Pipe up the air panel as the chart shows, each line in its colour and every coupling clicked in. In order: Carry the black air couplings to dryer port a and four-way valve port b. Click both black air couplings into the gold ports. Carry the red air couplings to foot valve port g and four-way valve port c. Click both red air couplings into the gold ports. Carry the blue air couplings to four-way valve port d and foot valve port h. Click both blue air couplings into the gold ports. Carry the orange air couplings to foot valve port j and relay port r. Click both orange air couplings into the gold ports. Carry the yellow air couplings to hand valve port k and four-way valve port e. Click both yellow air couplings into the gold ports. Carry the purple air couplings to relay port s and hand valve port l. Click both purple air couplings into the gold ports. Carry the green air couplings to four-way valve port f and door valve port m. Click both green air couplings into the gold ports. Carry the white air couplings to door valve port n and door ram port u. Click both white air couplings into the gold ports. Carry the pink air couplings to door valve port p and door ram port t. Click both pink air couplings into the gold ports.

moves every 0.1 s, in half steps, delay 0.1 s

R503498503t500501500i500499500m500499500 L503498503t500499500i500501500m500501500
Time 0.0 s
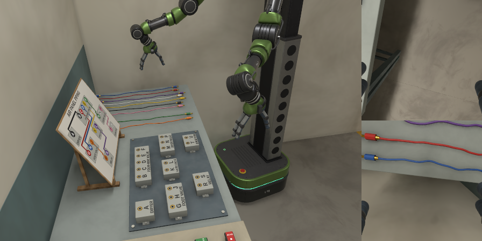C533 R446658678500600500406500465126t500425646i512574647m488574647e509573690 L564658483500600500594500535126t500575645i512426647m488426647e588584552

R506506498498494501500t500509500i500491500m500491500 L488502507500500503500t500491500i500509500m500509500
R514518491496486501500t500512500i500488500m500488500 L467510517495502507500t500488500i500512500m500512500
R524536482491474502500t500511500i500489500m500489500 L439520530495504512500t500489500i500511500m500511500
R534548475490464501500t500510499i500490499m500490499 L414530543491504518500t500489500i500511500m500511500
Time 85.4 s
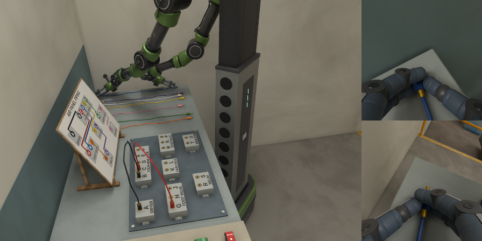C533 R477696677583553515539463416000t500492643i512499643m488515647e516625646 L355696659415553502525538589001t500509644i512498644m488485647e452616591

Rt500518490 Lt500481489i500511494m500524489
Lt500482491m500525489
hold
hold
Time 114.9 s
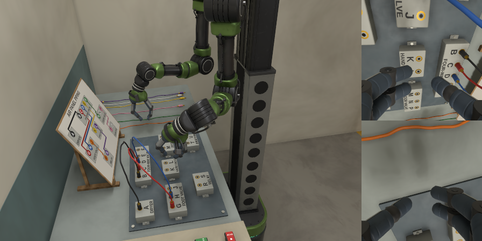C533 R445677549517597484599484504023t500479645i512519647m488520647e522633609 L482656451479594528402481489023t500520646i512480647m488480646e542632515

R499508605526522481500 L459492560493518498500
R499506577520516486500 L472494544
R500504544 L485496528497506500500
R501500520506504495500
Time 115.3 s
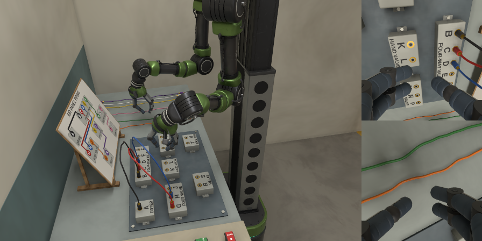C533 R445678570528596496595472486023t500479645i512519647m488520647e522633609 L474655463484595526402483501023t500520646i512480647m488480646e546631516

hold
hold
hold
hold
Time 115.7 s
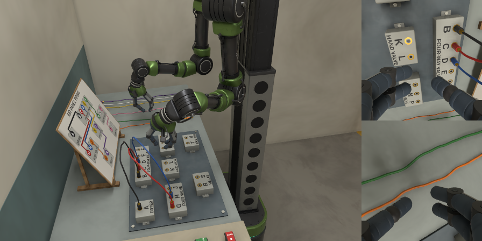C533 R445678572530595498594470483023t500479645i512519647m488520647e521633608 L473654464484595525402483502023t500520646i512480647m488480646e547631516

hold
L503500500
R502502499 L503500497
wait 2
R501500502 L503500500
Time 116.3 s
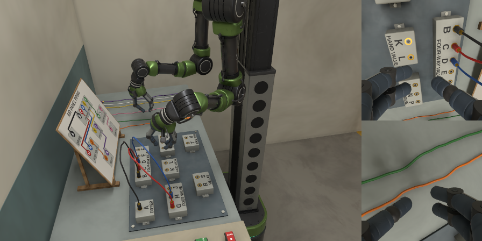C533 R445678572530595498594470483023t500479645i512519647m488520647e521633608 L473654464484595525402482502023t500520646i512480647m488480646e547631516

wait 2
B499502500
B495507500
B488516500
B481525501
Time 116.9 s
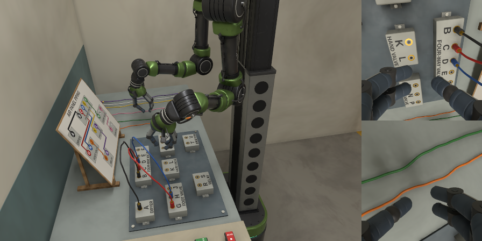C533 R445678572530595498594470483023t500479645i512519647m488520647e522633607 L473655464484595525402483502023t500520646i512480647m488480646e548631515

B476534501
B471540501
R503498495501500502500 B467546501
B463551501
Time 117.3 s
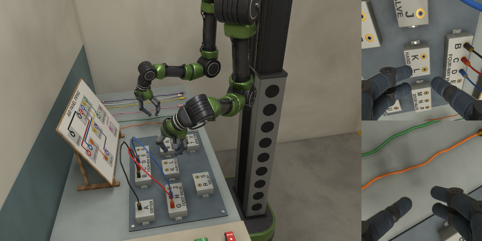C533 R456678559530595498594470484023t500479645i512519647m488520647e533633596 L485654451484595525402482502023t500520646i512480647m488480646e558631504

B461554501
B459556501
B459557501
B459557501
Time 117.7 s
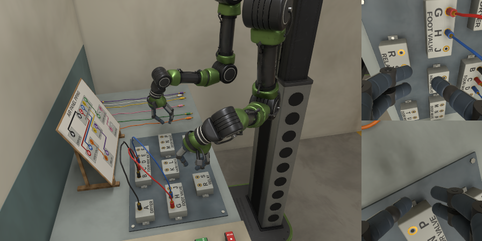C533 R475678539530596499594471484023t500479645i512519647m488520647e551633575 L503655431484595525402483502023t500520646i512480647m488480646e577631483

B461554501
B463550501
B467546501
B471540501
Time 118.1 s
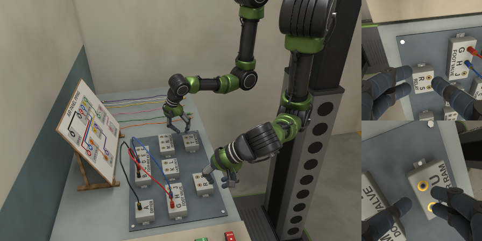C533 R492678519529596499594471484023t500479645i512519647m488520647e569633554 L521655411483595525402482502023t500520646i512480647m488480646e596631462

B476533501
B481526500
B487518500
B494509500
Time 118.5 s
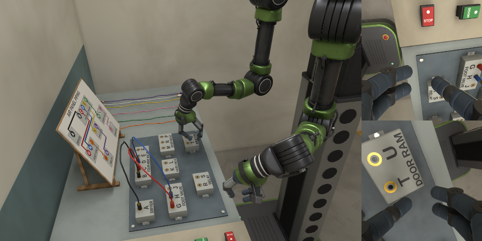C533 R506678504529596499594471484023t500479645i512519647m488520647e582633541 L535655396483595525402482501023t500520646i512480647m488480646e609631449

hold
hold
hold
hold
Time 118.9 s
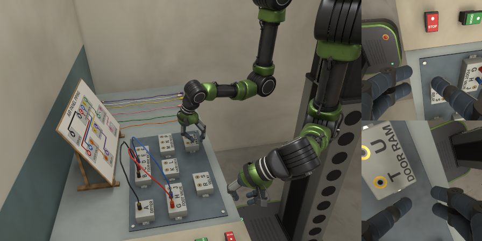C533 R508678502529596499594471484023t500479645i512519647m488520647e583633539 L537655394483595525402482501023t500520646i512480647m488480646e610631447

hold
R505498525506506495500 L493500511500504500500
R501500554512512490500 L481500527497510500500
R498504591520520483500 L464502548496518501500
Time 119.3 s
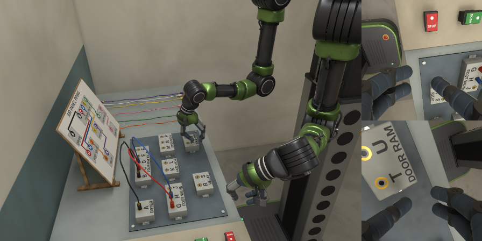C533 R508678502530595499594470484023t500479645i512519647m488520647e583633539 L537655394483595525402482502023t500520646i512480647m488480646e610631447

R497506615526526478500 L453504563494522502500
R496508629531530474500 L450510571495524504500
R495508632534530472500 L450514571497526505500
R494508630534530472500 L452518571498526507500
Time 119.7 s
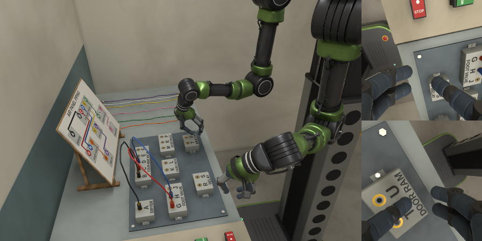C533 R507679516538592505589465471023t500479645i512519647m488520647e581633538 L531655401486596524402483511023t500520646i512480647m488480646e613631445

R493508629534530472500 L452520571498524510500
R491510627532530470500 L452522571498524510500
R490510625532530470500 L455524571498524510500
R490510625531530469500 L457526570498524510500
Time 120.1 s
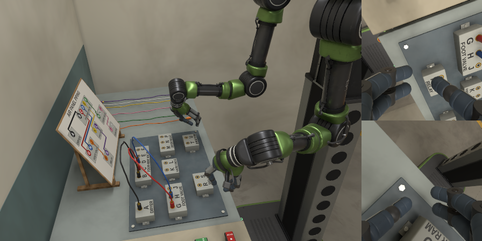C533 R506680539556582513574458447023t500479645i512519647m488520647e573632538 L522659414486596525406479526023t500520646i512480647m488480646e616631442

R488510622532530470500 L458530572498522510500
R489508621531530469500 L459530573496522511500
R491508620532528470500 L461530572497522513500
R492506609529526473500 L466526565499520511500
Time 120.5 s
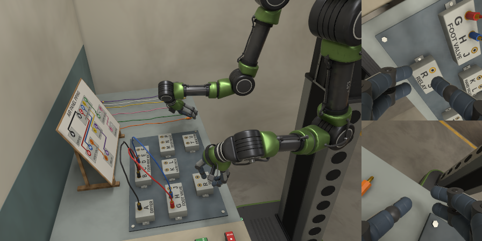C533 R505682559571568515556457429023t500479645i512519647m488520647e561630540 L515663425484596525411475538023t500520646i512480647m488480646e617631439

R495504593523522478500 L472522554499516508500
R497502568517516483500 L481516539499512506500
R499500545512510490500 L486510527499508506500
R502500524
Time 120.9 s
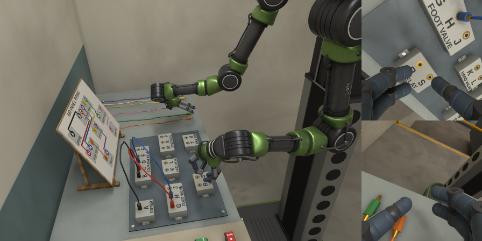C533 R503683573581557513541461418023t500479645i512519647m488520647e548625544 L510667434482595525416472547023t500520646i512480647m488480646e616631436

hold
hold
hold
hold
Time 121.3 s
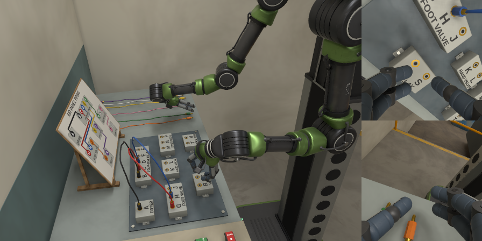C533 R504683578584553513537463415023t500479645i512519647m488520647e546624545 L508668436481595526418470549023t500520646i512480647m488480646e616631435

R492506496
R483514496
R474524493500498500500
R471534493
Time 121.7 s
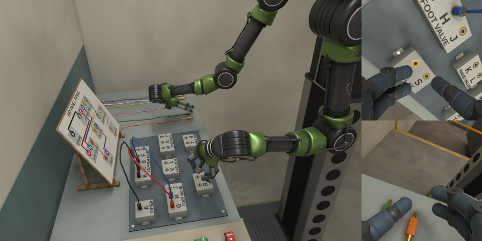C533 R502684577584553513537463415023t500479645i512519647m488520647e545624545 L508668436481595526418470549023t500520646i512480647m488480646e616631435

R476544494
R485550494500498500500
R495548497
R499542498
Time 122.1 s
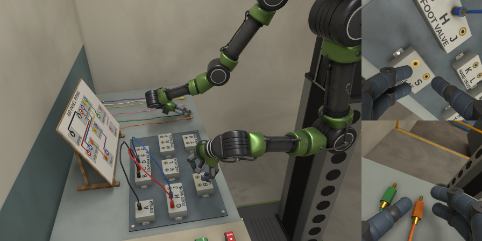C533 R498691576584553514537463415023t500479645i512519647m488520647e537619545 L508668436481595526418470549023t500520646i512480647m488480646e616631435

R502530499
R502520499
hold
Rt500498501
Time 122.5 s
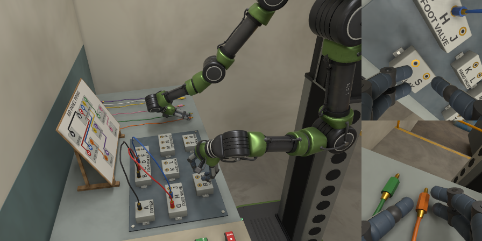C533 R498696577584552515538463415020t500482644i512519647m488520647e532616546 L508668436481595526418470549023t500520646i512480647m488480646e616631435

R503508497
Rt500496502
hold
Rt500494502
Rt500502501i500495500m500494500
hold
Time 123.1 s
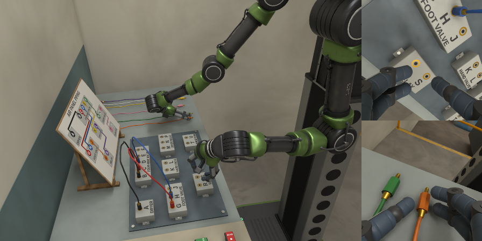C533 R498696577584552515538464415019t500483645i512519647m488519647e531615546 L508668436481595526418470549023t500520646i512480647m488480646e616631435

Rt500503501i500495500m500494500
Rt500502501i500495500m500494500
Rt500498501i500495500m500499500
Rt500497501i500495500m500499499
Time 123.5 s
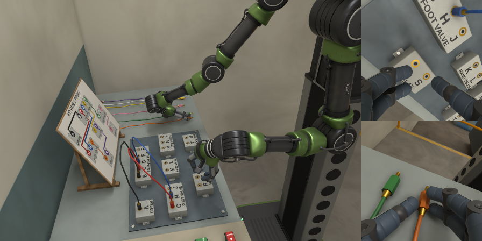C533 R497696576584553515538463415009t500488645i512513647m488514648e531616546 L508668436481595526418470549023t500520646i512480647m488480646e616631435

Ri500495500
Ri500495500
Ri500495500
Rt500503499i500497498m500495498
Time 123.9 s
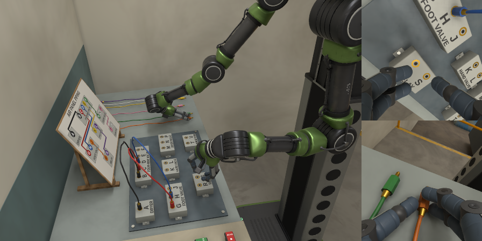C533 R497696576584553515538463415007t500487644i512508647m488515647e531616546 L508668436481595526418470549023t500520646i512480647m488480646e616631435

Rt500513495i500490495m500487495
Rt500521489i500484491m500480491
Rt500521488i500485491m500478490
Rt500520489i500488494m500476490
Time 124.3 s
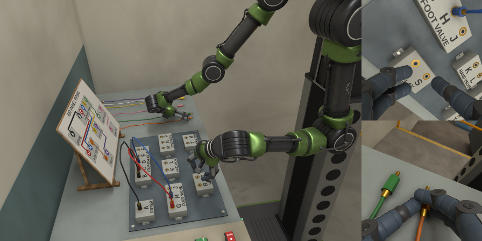C533 R497696576584553515538463415000t500491643i512500643m488514646e531616546 L508668436481595526418470549023t500520646i512480647m488480646e616631435

Rm500476489
Rt500518490
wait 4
R504494499 L503498500
R504482499 L504498499
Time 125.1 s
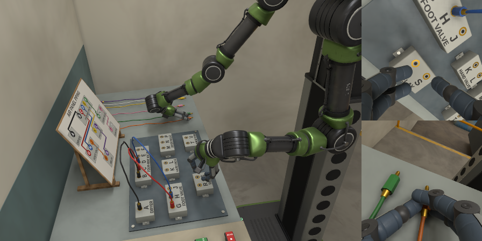C533 R497696576584553514538463415000t500492642i512497642m488515647e531616546 L508668436481595526418470549023t500520646i512480647m488480646e616631435

R510470499501498502500 L498500501496502501500
R516462500500492503500t500513494i500495497m500479491 L485504507490506503500
R528464503501488504500t500507498i500499500m500484494 L466508515480510507500
R539468509501482504500t500504499i500501500m500486494 L448512525471514509500
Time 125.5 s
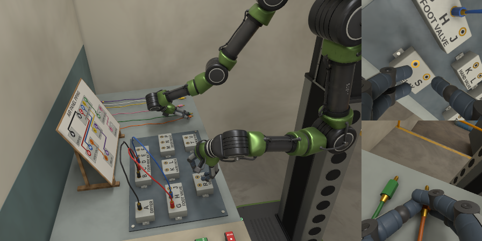C533 R498693576583553515539463416000t500492642i512497642m488515647e537619545 L508668436481595524418471550023t500520646i512480647m488480646e616631435

R548476517502478506500t500506498m500485494 L435516531464516510500
R552484522502476506500t500506498m500487495 L429516536461518512500
R550492516504476505500t500508497i500498499m500485494 L426518539458518512500
R547498503504476505500t500507498i500499500m500486495 L427516540458518512500
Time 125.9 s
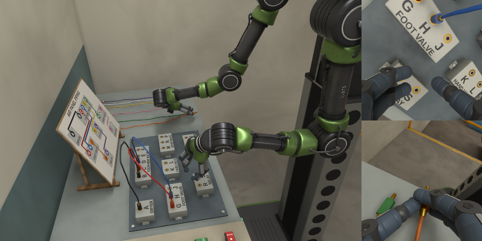C533 R504689579579556524549465420000t500490644i512499643m488514647e552627543 L498671440478597509424477561023t500520646i512480647m488480646e609632431

R545504478504476505500t500507497 L428516542458518512500
R541506450501474504500 L428518542459518513500
R539508428501476504500 L436518538462516514500
R537506420501480504500 L446514532468512511500
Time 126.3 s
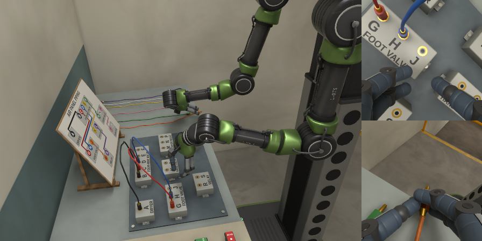C533 R511689577573558536561468427000t500490644i512499643m488514647e565631541 L486674446472595488432489573023t500520646i512480647m488480646e599633430

R529502432501486502500 L464510522478508508500
R518500456
Rt500510495i500496498m500484493 L492500506494502502500
Rt500507497i500498499m500486494
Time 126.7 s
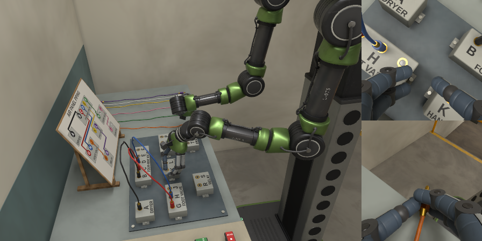C533 R516690566569559543568470433000t500490644i512499643m488514647e573632539 L479676450466591476437497577023t500520646i512480647m488480646e593633432

L501498502
hold
hold
B500500495
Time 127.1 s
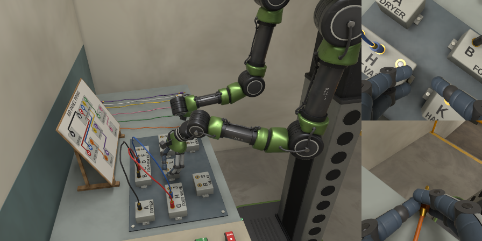C533 R516690565569558543568469433000t500490644i512499643m488514647e573632539 L478676451466591475437497578023t500520646i512480647m488480646e592633432

B499502485
B498504473
B497507463
B497508453
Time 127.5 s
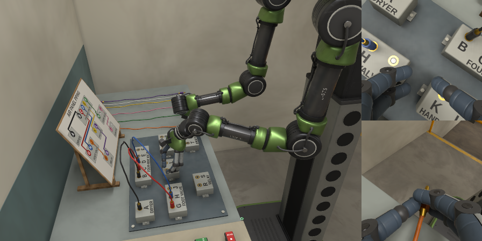C533 R518690568570558541566469432000t500490644i512499643m488514647e576632540 L477676454465591476439497579023t500520646i512480647m488480646e591633432

B496509444
B496510436
B495512429
B495513424
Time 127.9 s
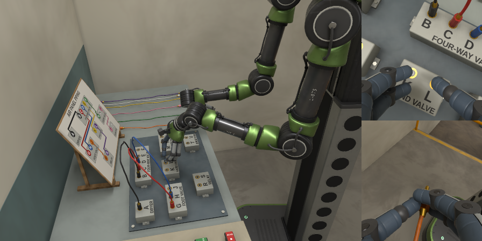C533 R535690578576558529554469421000t500490644i512499643m488514647e586632541 L476676473462591482453497588023t500520646i512480647m488480646e584633432

B495513420
B495513418
B494514417
L502500499 B494514418
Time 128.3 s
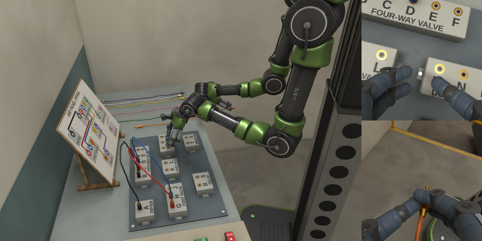C533 R557690587580558513537469412000t500490644i512499643m488514647e601632540 L478676496459591490472497596023t500520646i512480647m488480646e575633435

B495513421
B495512425
B495512430
B496511436
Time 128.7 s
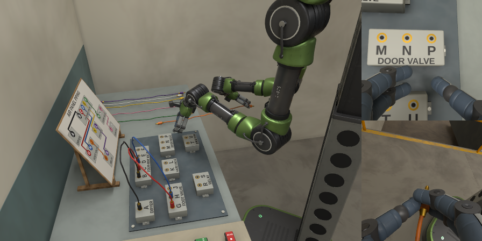C533 R587690592581558492513469406000t500490644i512499643m488514647e616632536 L487676524458591501497497600023t500520646i512480647m488480646e566633439

B497509444
B497507454
B497506464
B498504475
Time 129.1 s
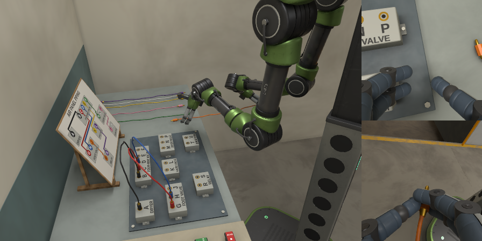C533 R607690591578558479497469405000t500490644i512499643m488514647e626632531 L497676540459591508514497599023t500520646i512480647m488480646e561633444

B499502485
hold
hold
hold
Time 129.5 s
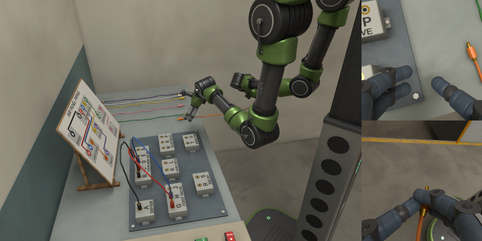C533 R613690590577558475492469405000t500490644i512499643m488514647e629632529 L501676545459591510519497598023t500520646i512480647m488480646e559633446

hold
R485498489498494501500 L494502515496502508500
R471498480496490501500 L487508534493506516500
R457498473496482501500 L478514558488508526500
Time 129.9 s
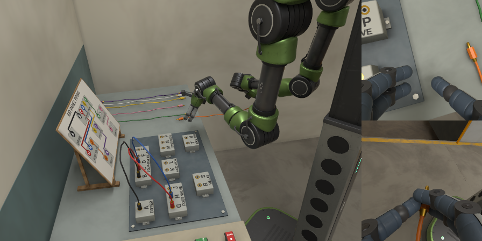C533 R612690590577558475493469405000t500490644i512499643m488514647e629632529 L500676546459590510519498598023t500520646i512480647m488480646e559633446

R457500473494478499500 L471520571483510533500
R466498479494476499500 L470522580481510537500
R480498485493478498500 L470520580481512539500
R494498492495480497500 L472518578482512541500
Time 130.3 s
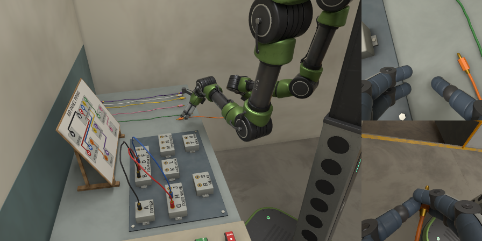C533 R606690586580558482503466406000t500490644i512499643m488514647e628632528 L496679556445583505523509597023t500520646i512480647m488480646e556631456

R503498497496480495500 L472516576485512541500
R504500499498480494500 L475516573485514541500
R504500499498480494500 L476514567485514538500
R503502497499484496500 L479510559487514534500
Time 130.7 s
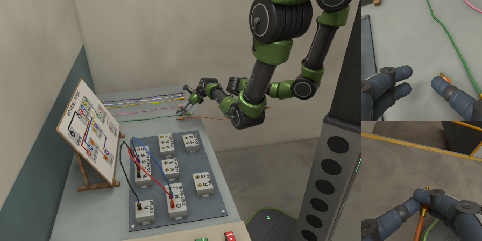C533 R605690586583555490513464408000t500490644i512499643m488514647e630633526 L490682568428569501525524594023t500520646i512480647m488480646e553628469

R501502494499486496500 L483506548489512530500
R499502493 L489504533492510522500
R498502494500494497500 L491502520494508515500
L495500509
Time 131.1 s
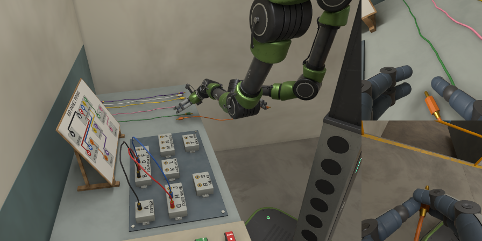C533 R605691586585553496520462409000t500490644i512499643m488514647e631633525 L487683577417556502526536590023t500520646i512480647m488480646e552624479

R499500496500498500500
hold
hold
hold
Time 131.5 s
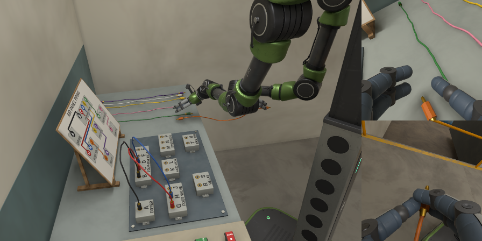C533 R605691585585553498521462410000t500490644i512499643m488514647e632633525 L486683578415553503527538589023t500520646i512480647m488480646e551623481

hold
hold
hold
R500498497t500507498m500485494
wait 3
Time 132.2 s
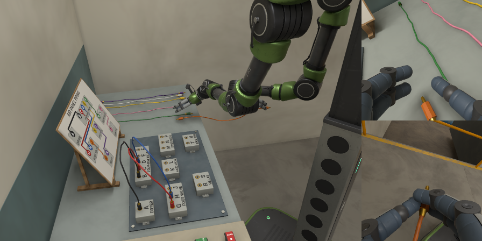C533 R605691585585553498521462410000t500490644i512499643m488514647e632633525 L486683578415553503527538589023t500520646i512480647m488480646e551623481

hold
hold
L508504494500498500500
L518512490500496500500
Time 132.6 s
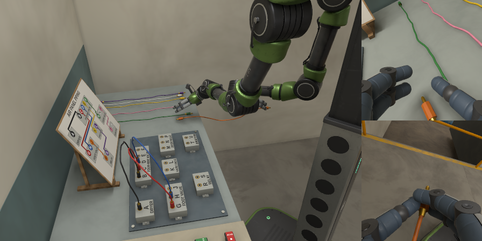C533 R605691585585553498521462410000t500490645i512499643m488514647e632633525 L486683578415553503527538589023t500520646i512480647m488480646e551623481

L528524484500494500500
L533532483501492502500
L527544485
L518550490
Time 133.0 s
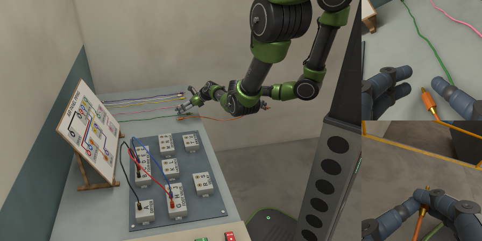C533 R605691585585553498521462410000t500490645i512499643m488514647e632633525 L490686577415553501524538589023t500520646i512480647m488480646e552623480

L510548494500498500500
L505542496
L503530497
L500520497
